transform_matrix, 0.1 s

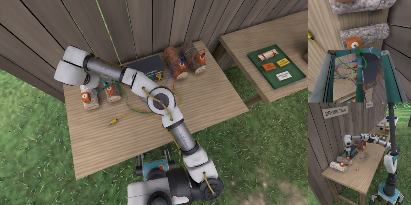R 656 216 175, 35 -17 -92, 83 -40 39, 11, tips 0 -13 198, 11 6 199, -9 6 199. Base. Camera 241 -9 847, 35 -5 -93, -15 -99 0
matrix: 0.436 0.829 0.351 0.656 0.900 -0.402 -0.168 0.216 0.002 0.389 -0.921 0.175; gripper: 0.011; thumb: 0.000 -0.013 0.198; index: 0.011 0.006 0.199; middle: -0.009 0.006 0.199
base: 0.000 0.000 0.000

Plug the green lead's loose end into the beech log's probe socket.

matrix: 0.435 0.829 0.352 0.653 0.900 -0.402 -0.168 0.220 0.002 0.390 -0.921 0.171; gripper: 0.000; thumb: 0.000 0.001 0.194; index: -0.006 -0.004 0.192; middle: 0.008 -0.004 0.191
